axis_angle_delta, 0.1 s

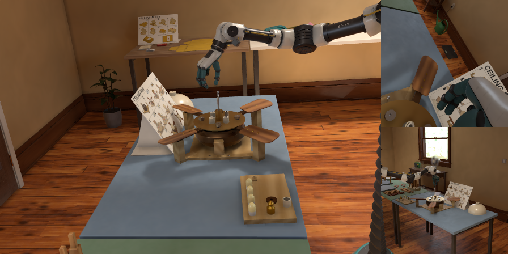R 420 -721 1049, -5 -3 -100, 98 -19 -5, 34, tips 15 22 124, 24 71 125, 7 71 125, -10 40 66, -21 39 60. Base. Camera 1442 530 1524, -54 -75 -38, -79 61 -9

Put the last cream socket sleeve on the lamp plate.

position: 2.9 5.5 -1.0; rotation: 0.09 0.05 0.99 7.2; gripper: 3.4; thumb: 0.0 0.0 0.0; index: 0.0 0.1 0.0; middle: 0.0 0.0 0.0; ring: 0.0 0.0 0.0; little: 0.0 0.0 0.0
base: 0.0 0.0 0.0
